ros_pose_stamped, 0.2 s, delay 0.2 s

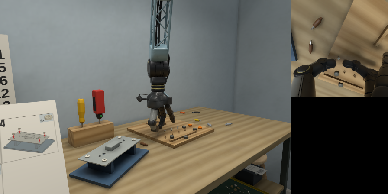R 649 -314 43, 0 0 -100, 0 -100 0, 16, tips 0 -21 158, 30 124 157, 0 18 160, -30 125 157. Camera 296 537 349, 43 -89 -17, -90 -43 -2
pose: {position: {x: 0.6485, y: -0.3135, z: 0.0429}, orientation: {x: 1.000, y: 0.001, z: 0.000, w: 0.001}}
gripper: {position: 0.0157}
thumb: {thumb_x: 0.0000, thumb_y: -0.0207, thumb_z: 0.1576}
index: {index_x: 0.0303, index_y: 0.1243, index_z: 0.1573}
middle: {middle_x: 0.0000, middle_y: 0.0184, middle_z: 0.1604}
ring: {ring_x: -0.0303, ring_y: 0.1246, ring_z: 0.1569}

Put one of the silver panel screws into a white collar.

pose: {position: {x: 0.6490, y: -0.3133, z: 0.0276}, orientation: {x: 1.000, y: 0.001, z: -0.003, w: -0.001}}
gripper: {position: 0.0155}
thumb: {thumb_x: 0.0000, thumb_y: -0.0204, thumb_z: 0.1575}
index: {index_x: 0.0303, index_y: 0.1243, index_z: 0.1572}
middle: {middle_x: 0.0000, middle_y: 0.0190, middle_z: 0.1603}
ring: {ring_x: -0.0303, ring_y: 0.1245, ring_z: 0.1570}
